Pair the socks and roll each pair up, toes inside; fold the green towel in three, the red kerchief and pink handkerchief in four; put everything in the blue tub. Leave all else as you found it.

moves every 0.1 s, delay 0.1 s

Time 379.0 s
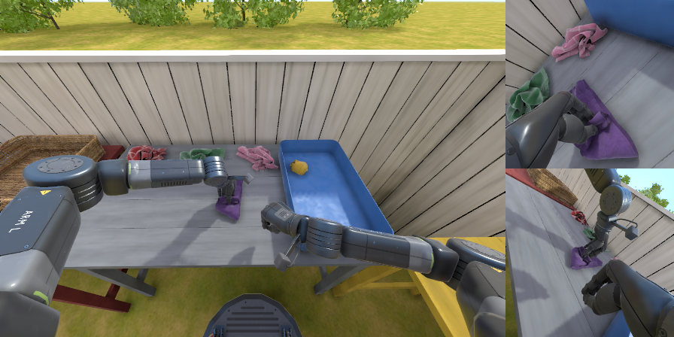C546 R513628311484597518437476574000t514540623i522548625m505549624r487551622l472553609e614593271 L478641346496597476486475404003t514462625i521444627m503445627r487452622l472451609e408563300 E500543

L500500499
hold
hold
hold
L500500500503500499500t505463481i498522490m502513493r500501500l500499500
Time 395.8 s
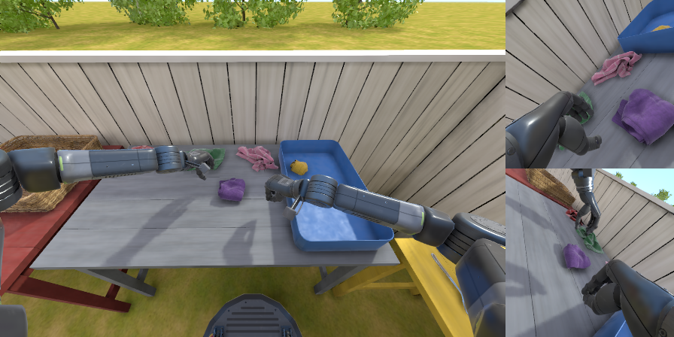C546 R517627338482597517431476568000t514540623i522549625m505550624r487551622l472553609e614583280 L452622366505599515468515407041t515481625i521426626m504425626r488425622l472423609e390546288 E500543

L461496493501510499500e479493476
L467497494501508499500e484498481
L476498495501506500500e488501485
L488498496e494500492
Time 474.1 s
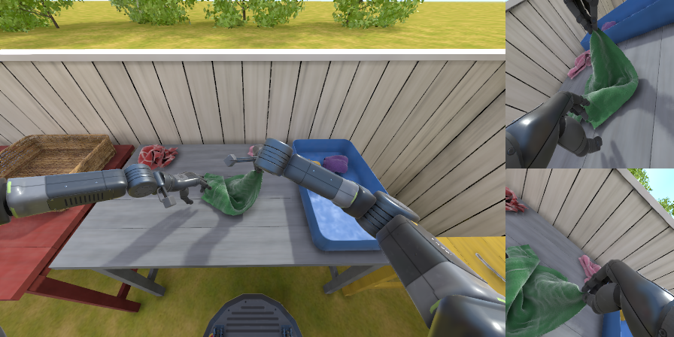C546 R506605353498598517490482598000t515540624i522552626m504551626r487547621l472549609e581589298 L448630341506600507434510426057t515484624i521397625m504427625r487406622l472421609e377551272 E500543

L503482504500502500500i500506500m500491500r500506500
L507477512500505501500t500504500i500511500r500511500
L512477521500507501500i500511500
L517482529499508501500i500511500r500505500
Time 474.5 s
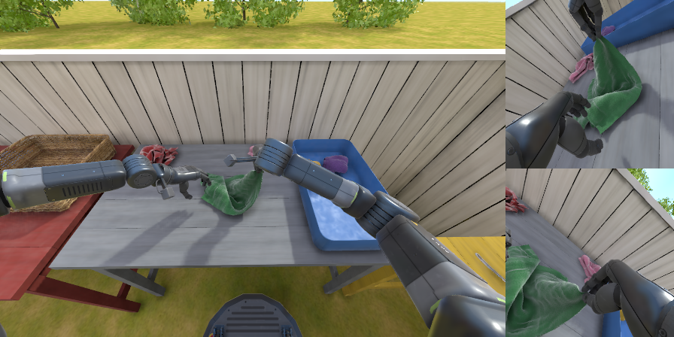C546 R506605353498598518490482598000t515540624i522552626m504551626r487547621l472549609e581589298 L450623345506600507430509429061t515488624i521406626m504419625r487414622l472416609e378548273 E500543

L520489532499508501500t500499500i500499500r500502500e523499528
L522493532500508501500t500493499i500499500m500502499e525503528
L523495532500508500500t500501500i500501500m499500500e528508529
L525499530500509501500t500502500i500504500m500499500
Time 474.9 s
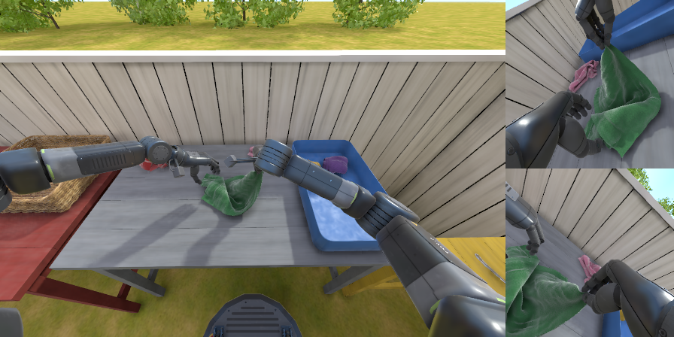C546 R506605353498598517490482598000t515540624i522552626m504551626r487547621l472549609e581589298 L458620358506600505422508438056t515485624i521410626m504419625r487418622l472416609e387547284 E500543

L527501530500509501500i500504500
L528505528500509501500i500504500
L528509526500508501500i500504500
L528513524500508502500i500504500
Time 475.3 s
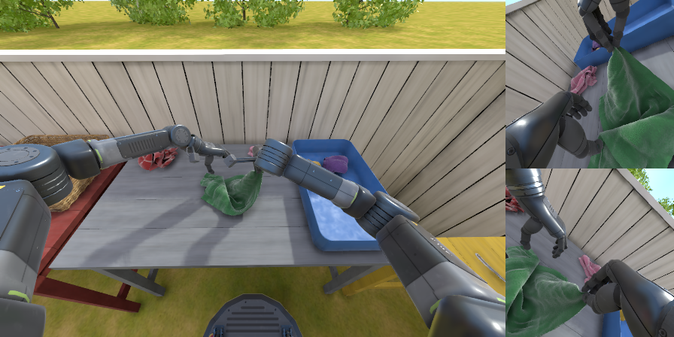C546 R506605353498598517490482598000t515540624i522552626m504551626r487547621l472549609e581589298 L469621371505600503415506448057t515488624i521415626m504418625r487418622l472416609e401553296 E500543

L527515522500508502500t500494500i500501500m500502500
L523514516500506501500t500500501i500501500m500501500
L517510511500504500500t500501500
L508505505501502500500m500499500
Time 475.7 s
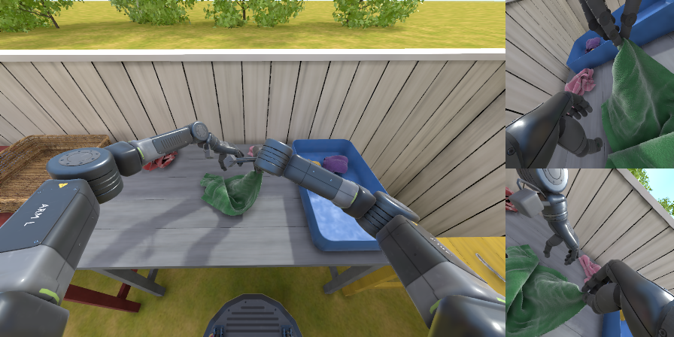C546 R506605353498598517490482598000t515540624i522552626m504551626r487547621l472549609e580589298 L479627379504600501410504457053t515486625i521417626m504419625r487418622l472416609e417561304 E500543

hold
hold
hold
hold
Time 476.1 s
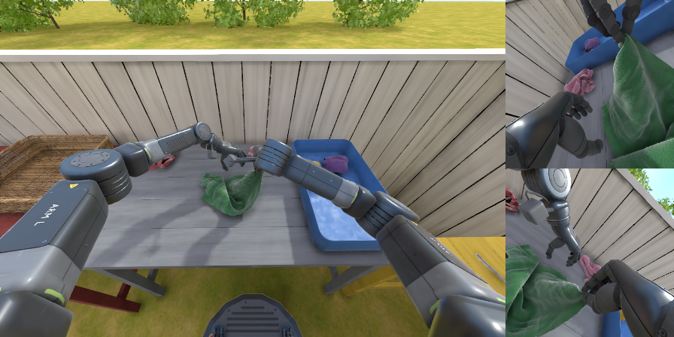C546 R506605353498598518490482598000t515540624i522552626m504551626r487547621l472549609e580589298 L480628380504600502409504458056t515488624i521418626m504418625r487418622l472416609e421563305 E500543

hold
L504501499500501500500t500499500i500501500m500501500
L508504499500503500500
L512509499500504501500
L515512499500505501500
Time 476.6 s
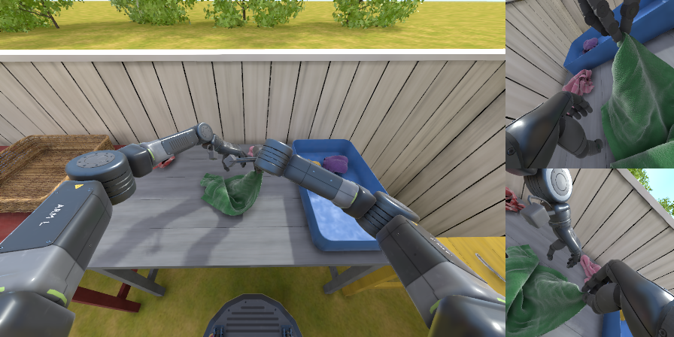C546 R506605353498598517490482598000t515540624i522552626m504551626r487547621l472549609e581589298 L482630381504600502408504461055t515488624i521418626m504419625r487418622l472416609e423564305 E500543

L514515499500505500500
L512517498500506500500
L508518497500505500500
L505518495500504501500e518509501
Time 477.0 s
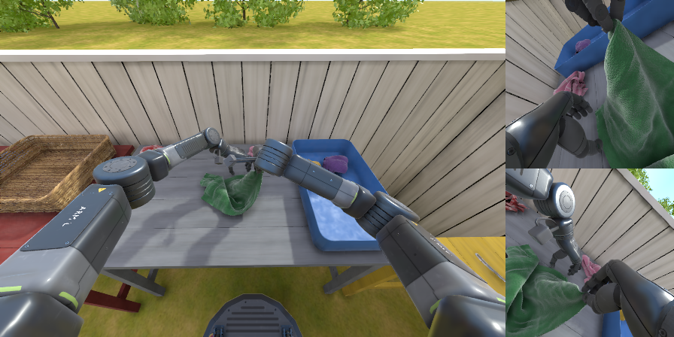C546 R506605353498598517490482598000t515540624i522552626m504551626r487547621l472549609e580589298 L487637380503600501405504468054t515488624i521418626m504419625r487418622l472416609e432569306 E500543

L503515496500503500500
L502510497
L500506497
hold
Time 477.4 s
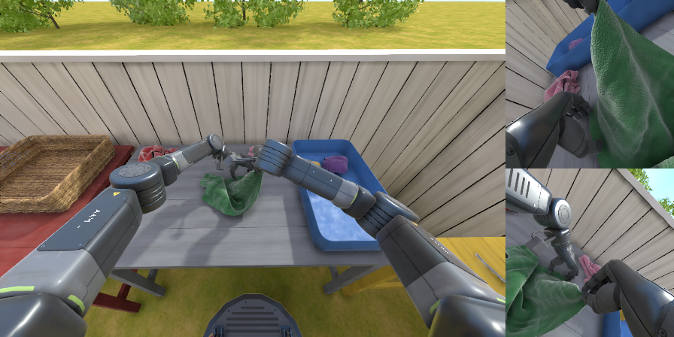C546 R506605353498598517490482598000t515540624i522552626m504551626r487547621l472549609e580589298 L488643379504600501404504471054t515488624i521418626m504419625r487418622l472416609e437573306 E500543

hold
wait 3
L500499499
L500500499
L501502498t500501500
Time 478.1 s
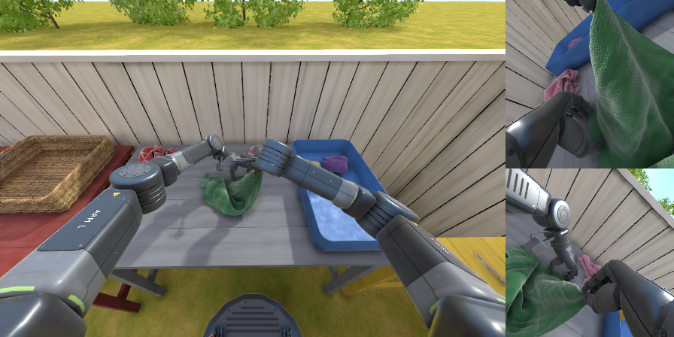C546 R506605353498598517490482598000t515540624i522552626m504551626r487547621l472549609e580589298 L488644379503600501404503471054t515487624i521418626m504419625r487418622l472416609e437573306 E500543

L501502498
hold
L500502498
hold
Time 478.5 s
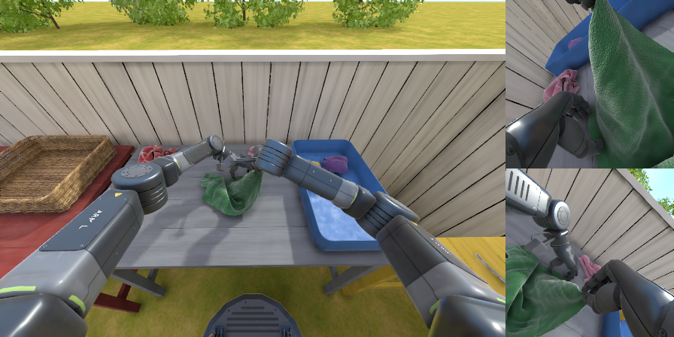C546 R506605353498598518490482598000t515540624i522552626m504551626r487547621l472549609e580589298 L488644380503600501404503471055t515488624i521419626m504419625r487418622l472416609e438574306 E500543

hold
Lt501497500i500503500m500503500r500503500l500503500
Lt500495500i500505500m500505500r500505500l500505500
L500502498m500505500r500505500l500505500
Lt500495500i500505500m500505500r500505500l500505500
Lt500495500i500506500m500505500r500505500l500505500
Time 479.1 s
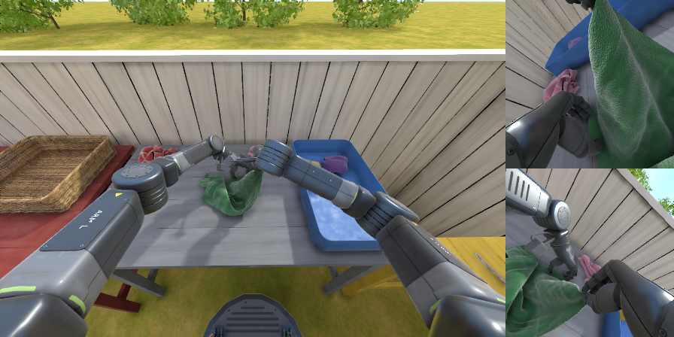C546 R506605353498598517490482598000t515540624i522552626m504551626r487547621l472549609e580589298 L488644380503600501404503471049t515487624i521423626m504424625r487422622l472421609e438574306 E500543

Li500506500m500505500r500506500l500505500
Lt501495500i500506500m500505500r500506500l500505500
Lt501495500i500506500m500505500r500506500l500505500
Lt501494500i500506500m500505500r500506500l500505500
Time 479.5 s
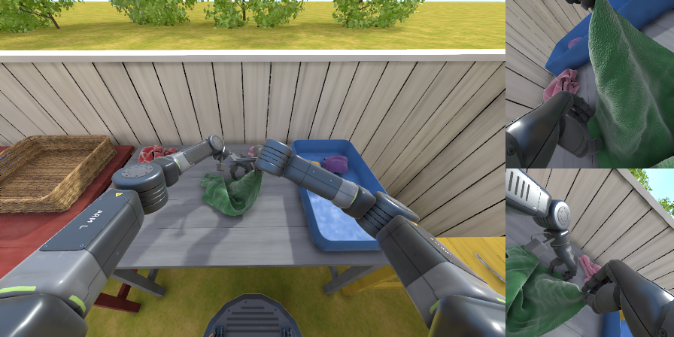C546 R506605353498598517490482598000t515540624i522552626m504551626r487547621l472549609e580589298 L488644380503600501404503471041t515485624i521429626m504430625r487429622l472427609e438574306 E500543

L500501498i500507500m500505500r500506500l500505500
Lt500494500i500507500m500505500r500506500l500505500
Lt500494500i500507499m500505500r500506500l500505500
L500502498t500494500i500507499m500505500r500506500l500505500
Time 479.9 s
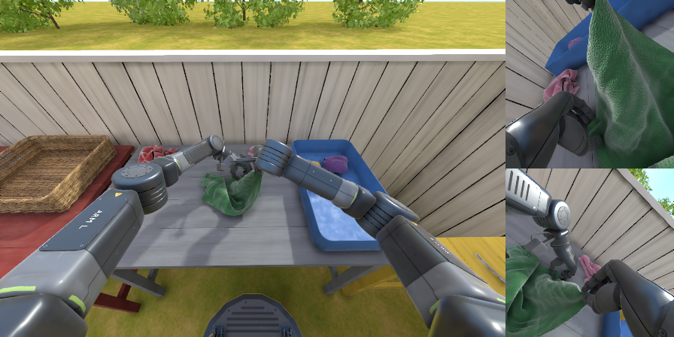C546 R506605353498598517490482598000t515540624i522552626m504551626r487547621l472549609e580589298 L488644380503600501404503471030t515481624i521437626m504436625r487437622l472434609e438574306 E500543

Lt500494500i500506500m500505500r500506500l500505500
Lt500493500i500505500m500505500r500506500l500505500
Lt500493500i500505500m500505500r500506500l501505500
Lt500493500i500506500m500505500r500506500l501505500
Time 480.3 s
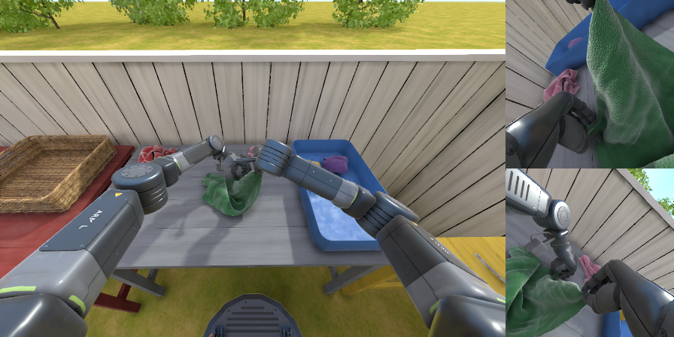C546 R506605353498598518490482598000t515540624i522552626m504551626r487547621l472549609e580589298 L488644380503600501404503471019t515476625i521444626m504442625r487444622l472440609e438574306 E500543

L500501498t501492500i500506500m500505500r500506499l500505500
Lt501492500i500506499m500505500r500506499l500505500
Lt501492500i500506499m500505500l500505500
Lm500506499l500505500
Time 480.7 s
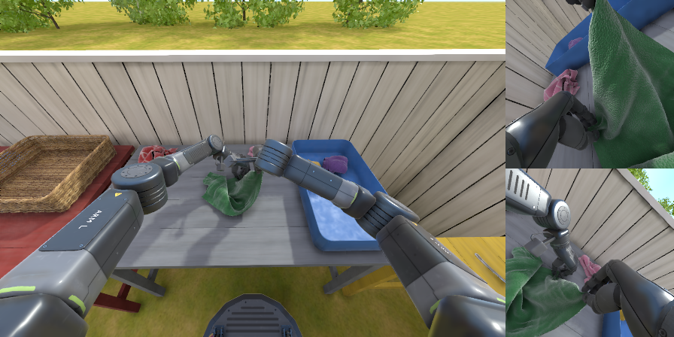C546 R506605353498598517490482598000t515540624i522552626m504551626r487547621l472549609e580589298 L488644380503600501404503471008t515471625i521449626m504448626r487452621l472446609e438574306 E500543

Lt501493499i500503499m500501499l500504500
Lt502480494i499510496m500505497
Lt504467487i498517492m501508495
Lt505459481i498522489m501511494
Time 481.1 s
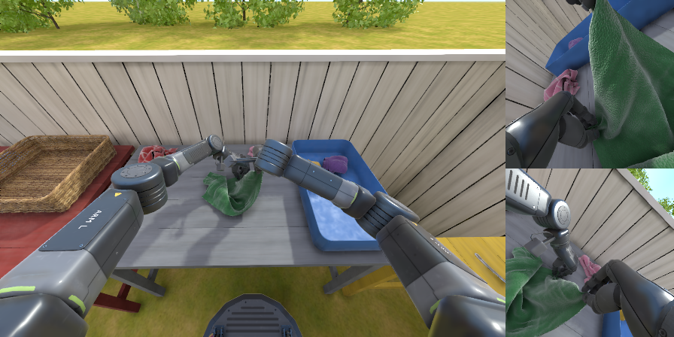C546 R506605353498598517490482598000t515540624i522552626m504551626r487547621l472549609e580589298 L488644380503600501404503471005t515469625i521450625m504449625r487453621l472451609e438574306 E500543

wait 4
Lt505462482
hold
hold
R502495499 L499496498501498499500
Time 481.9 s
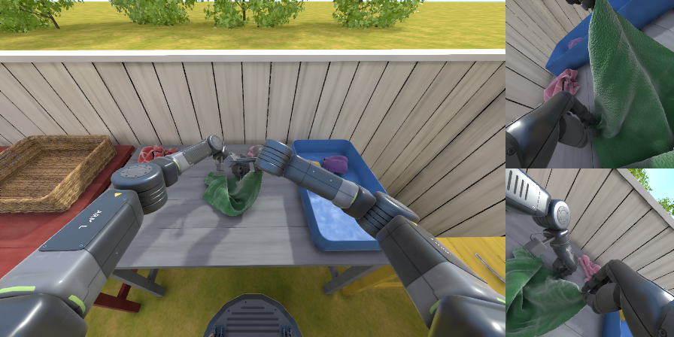C546 R506605353498598518490482598000t515540624i522552626m504551626r487547621l472549609e580589298 L488644380503600501404503471003t515467625i521449626m505449625r487453621l472451609e438574306 E500543

R504489500501499500500 L498488497501495498500
R506482500501498500500 L494477495502492496500i498523489
R507477499502498500500 L491469494503489494500
R508476500503498500500 L489465493503487494500
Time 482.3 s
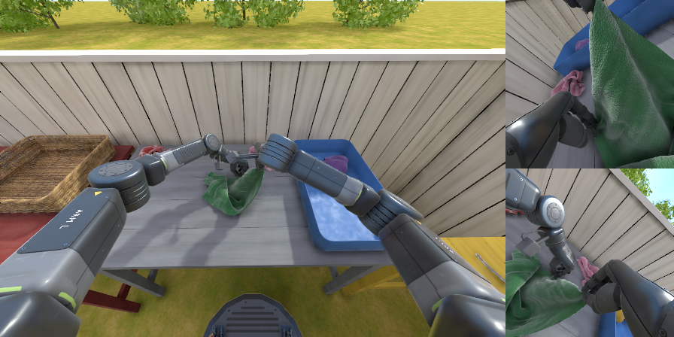C546 R508600353498598518488481598000t515540624i522552626m504551626r487547621l472549609e581588298 L487638378507600503407508463003t514467625i521449626m505449626r487453621l472451609e428571305 E500543

R509477500503497500500 L489465491503487494500e461474491
R509478500503497501500 L488465491504487495500
R509478500504497501500 L487466491504487495500
R509480501504497500500 L488467491503488495500m499512494
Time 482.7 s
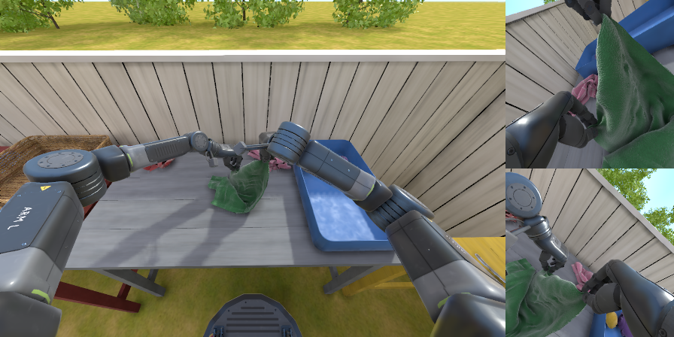C546 R511591354496597523485477596000t515540624i522552626m504551626r487547621l472549609e585584299 L482624376513598511417517447003t514467625i521449626m505448626r487453621l472451609e411560301 E500543

R508480501504498500500e510490501 L487467490503488494500e478465488
R507481501503498501500 L487467490503487494500t506462482e482458488
R506481500503497501500 L488467490504487495500e487457488
R504482501504497501500 L490467490503488496500m504512494e487468487
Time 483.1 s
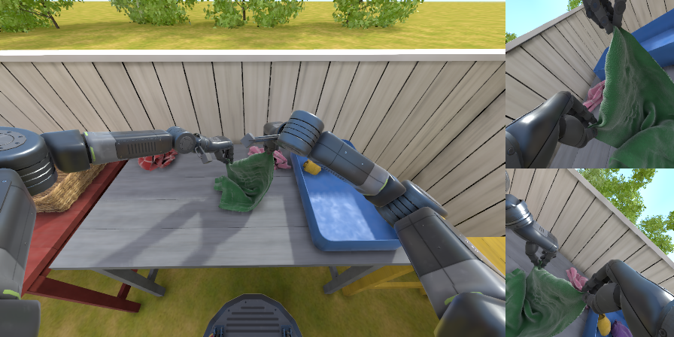C546 R514583355495596528482472594000t515540624i522553626m504551626r487547621l472549609e589580299 L477610373519596519430527434002t513466625i521448626m501449626r487453621l472451609e401545296 E500543

R503483502505498501500e503497499 L491467490503489495500e480491484
R502485502506498501500e504496499 L491468491504490496500e476508482
R502486503506498501500 L490468491505490496500e477512482
R502485505506499502500 L491466491505489496500e482508484
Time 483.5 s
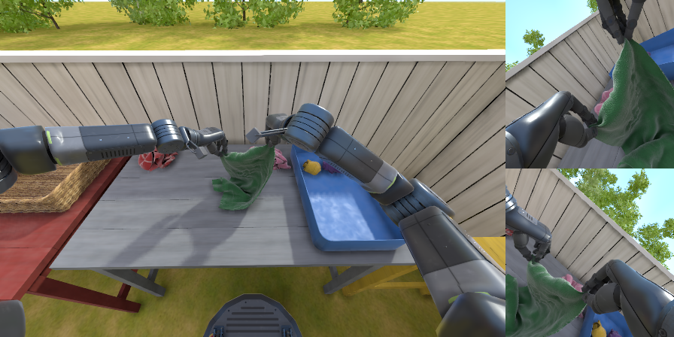C546 R515577357493594534479465591000t515540624i522553626m504551626r487547621l472549609e591578299 L472597369521594528442535426002t514466625i522448626m508449626r487453621l472451609e393539289 E500543

R502486505506499502500 L492465491505489497500e483504484
R502486505506498502500 L493464492506490497500e488500487
R502487504506498501500 L493467491505490497500
R502484504506499501500 L494465492505490497500
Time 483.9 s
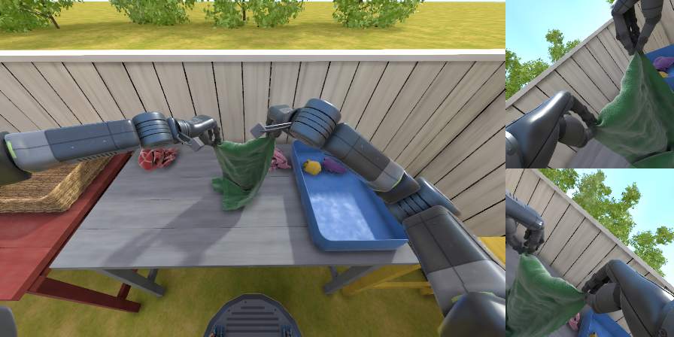C546 R516571359490591541478458588000t515540624i522553626m504551626r487547621l472549609e593577299 L469584367520591537454542422002t513465625i522448626m508448627r487453621l472451609e386541282 E500543

R501482503506499502500 L495465492505491497500
R500479503506498502500 L496464493505492497500
R500477502506499501500 L496465493505493498500
R499476501505499501500m501489494 L497465494505493499500t507463482e499488496
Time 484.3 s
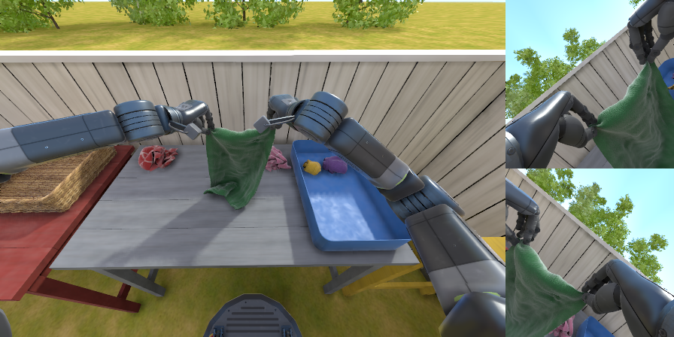C546 R516563362487586549477449583000t515540624i522553626m504551626r487547621l472549609e593576299 L466568364518586547468551420002t513465624i522449626m509448627r487453621l472451609e383540279 E500543

R497475501505499502500 L497464494505493499500e501486497
R498477501504499502500 L499469495504495499500e501489498
R499481500503500501500 L500477496503496499500e501492499
R499488499502500500500 L501486498502497499500
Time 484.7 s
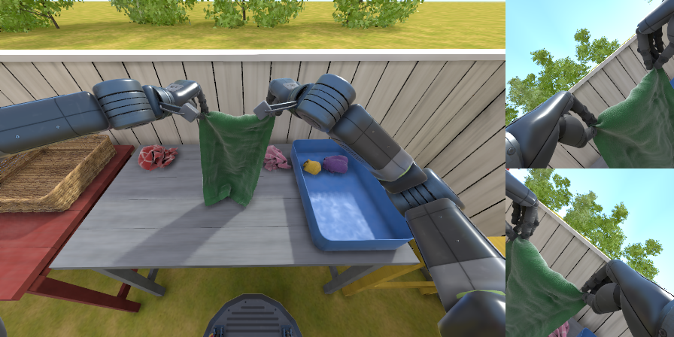C546 R514553363484583554477444579000t515540624i522553626m503551625r487547621l472549609e592572301 L465555362515583554476556421002t512465624i522449626m509448627r487453621l472451609e383535277 E500543

L501494498
R501499499
hold
R501499499
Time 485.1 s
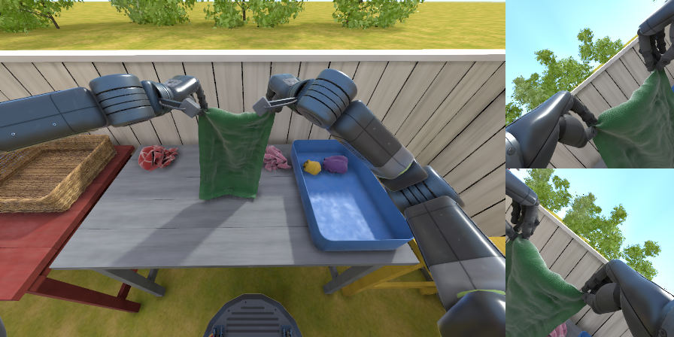C546 R514552363484582555477443579000t515540624i522553626m503551625r487547621l472549609e591570301 L465552362515582555478557421002t512465624i522449626m509448627r487453621l472451609e383533277 E500543

hold
hold
hold
hold
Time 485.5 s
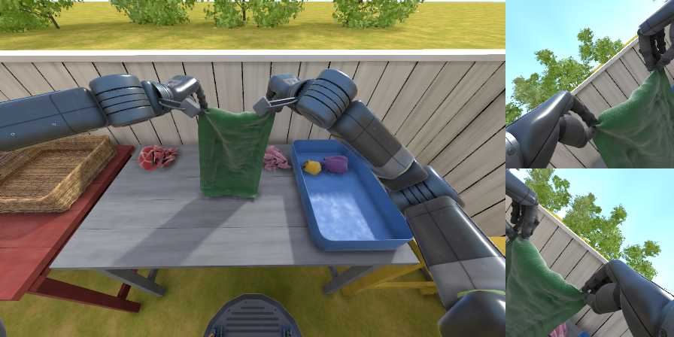C546 R514552363484582555477443579000t515540624i522553626m503551625r487547621l472549609e592571301 L465552362515582555478557421002t512465624i522449626m509448627r487453621l472451609e383533277 E500543

hold
hold
L500498499
hold
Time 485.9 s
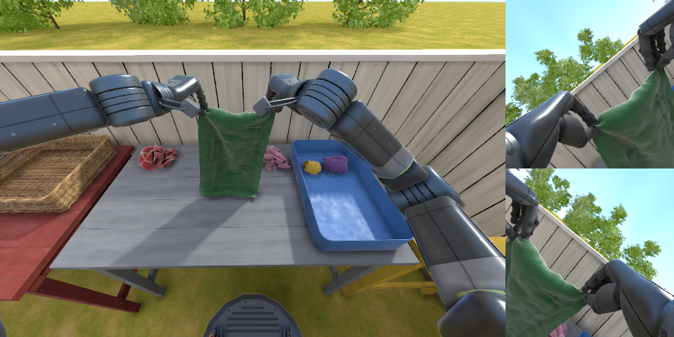C546 R514552363484582555477443579000t515540624i522553626m503551625r487547621l472549609e592571301 L465552362515582555478557421002t512465624i522449626m509448627r487453621l472451609e383533277 E500543

hold
L501499499
hold
hold
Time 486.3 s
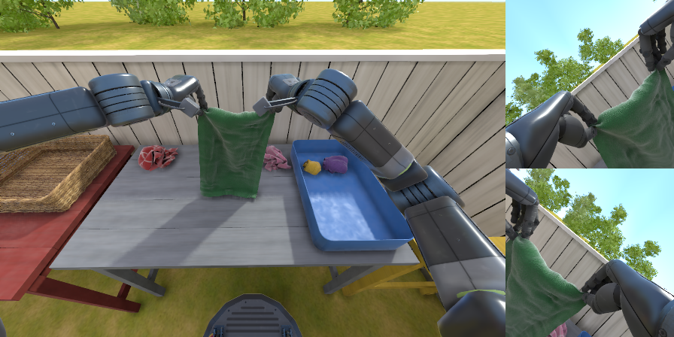C546 R514552363484582555477443579000t515540624i522553626m503551625r487547621l472549609e592571301 L465552362515582555478557421002t512465624i522449626m509448627r487453621l472451609e383533277 E500543

hold
hold
hold
hold
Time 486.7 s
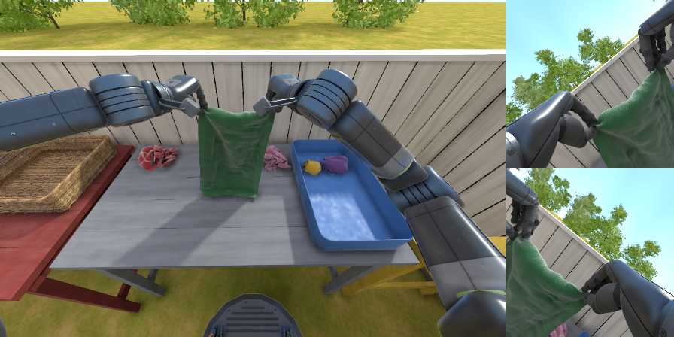C546 R514552363484582555477443579000t515540624i522553626m503551625r487547621l472549609e592571301 L465552362515582555478557421002t512465624i522449626m509448627r487453621l472451609e383533277 E500543

hold
hold
hold
hold
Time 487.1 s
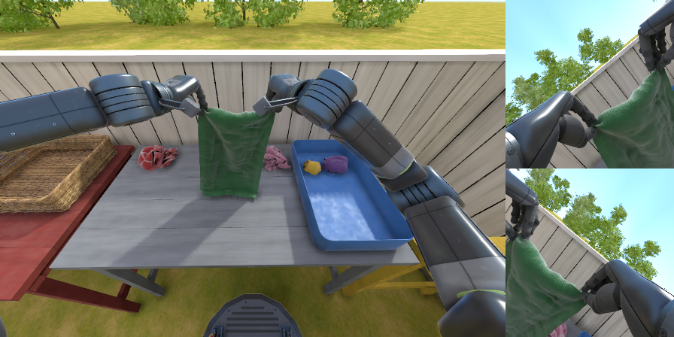C546 R514552363484582555477443579000t515540624i522553626m503551625r487547621l472549609e592571301 L465552362515582555478557421002t512465624i522449626m509448627r487453621l472451609e383533277 E500543

hold
hold
hold
R500495500 L500494500
R500490502 L499489502501500500500
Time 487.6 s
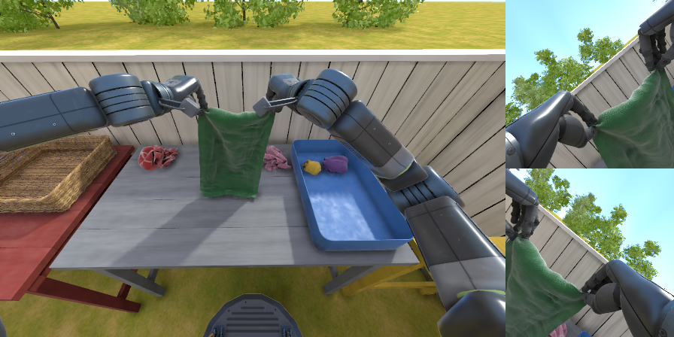C546 R514552363484582555477443579000t515540624i522553626m503551625r487547621l472549609e592571301 L465552362515582555478557421002t512465624i522449626m509448627r487453621l472451609e383533277 E500543

R499485504501500501500 L497484504
R498483506 L496481507501499499500
R497484510502501501500 L495482511502499499500
R496486514 L494485514502499499500
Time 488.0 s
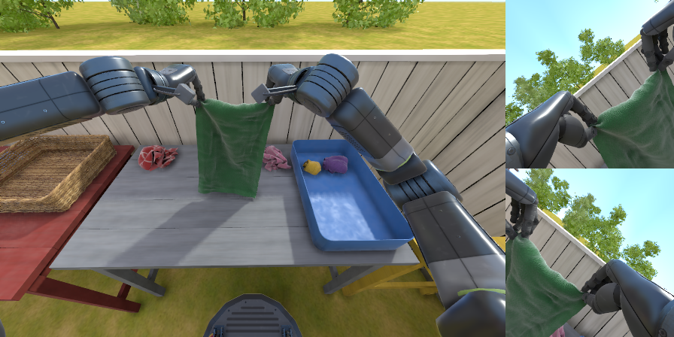C546 R513546365484581556478442578000t515540624i522553626m503551625r487547621l472549609e590568303 L463546365515581556479558421002t512465624i522449626m509448627r487453621l472451609e384532277 E500543

R494490517502501501500 L493490517502499499500
R494493518 L493493519
R494495519502500500500 L493496519502500500500
R494496519502500500500 L494496519
